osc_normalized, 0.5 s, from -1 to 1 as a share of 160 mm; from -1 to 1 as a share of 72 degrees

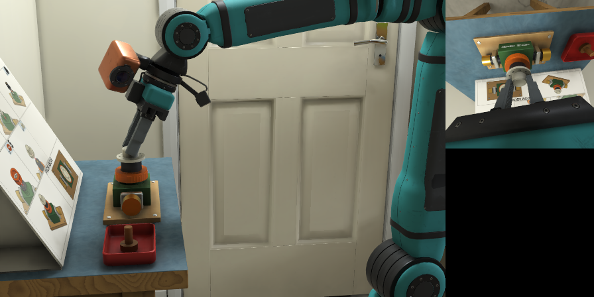R 599 255 993, 40 19 -90, -43 90 0, 28. Camera 245 1360 1344, 16 -94 -30, -99 -16 0

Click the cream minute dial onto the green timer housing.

[0.000, -0.001, -0.034, 0.000, 0.000, 0.000, 1.00]
